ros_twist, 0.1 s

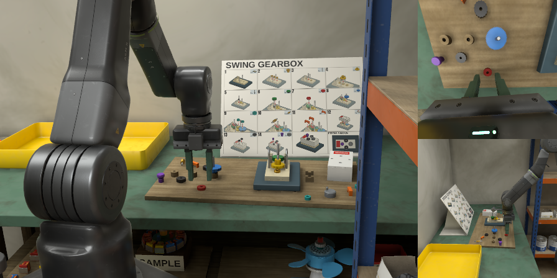R 475 116 50, 0 0 -100, 54 -84 0, 33. Base. Camera -322 -582 467, 73 61 -30, 63 -77 -4

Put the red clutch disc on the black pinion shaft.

twist: {linear: {x: -0.006, y: -0.012, z: -0.076}, angular: {x: 0.00, y: 0.00, z: 0.00}}
gripper: {position: 0.033}
cmd_vel: {linear: {x: 0.000, y: 0.000}, angular: {z: 0.00}}
